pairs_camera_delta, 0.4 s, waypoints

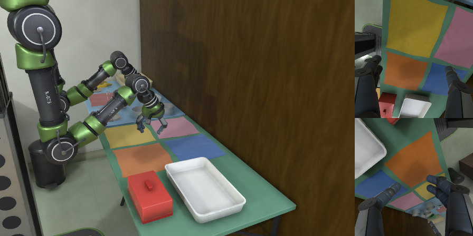R -114 50 1163, -16 72 67, -98 -20 -2, 53, tips 0 -36 145, 12 34 146, -12 34 147. L -223 -83 1414, -3 92 40, 84 -20 51, 126, tips 0 75 145, 12 -74 147, -12 -74 147. Base. Camera 1523, 3 -92 -40

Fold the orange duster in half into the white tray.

R: position x=-5 y=-5 z=+2 rotation rx=-16.2 ry=-19.4 rz=-21.6 grip=+1 thumb thumb_x=+0 thumb_y=+0 thumb_z=+0 index index_x=+0 index_y=+0 index_z=+0 middle middle_x=+0 middle_y=+0 middle_z=+0 | L: position x=+0 y=+0 z=+0 | base forward=+0 left=+0 turn_left=+0.0
